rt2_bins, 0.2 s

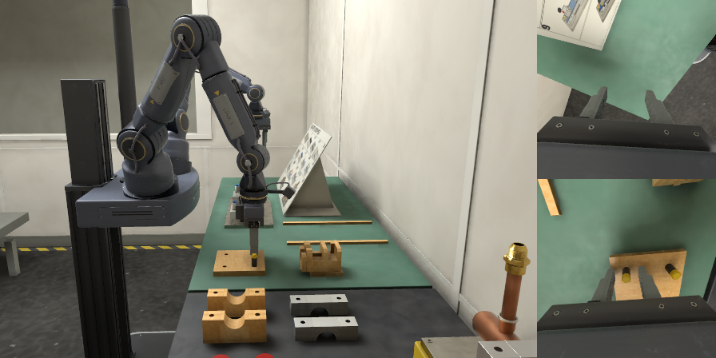R 363 -375 34, 0 0 -100, -1 -100 0, 37. L 382 387 162, 1 0 -100, -93 -38 0, 60. Base. Camera 358 -1364 449, 4 97 -24, 100 -4 0

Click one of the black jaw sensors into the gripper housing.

0 128 128 128 128 128 128 255 128 128 128 128 128 128 117 128 128 128
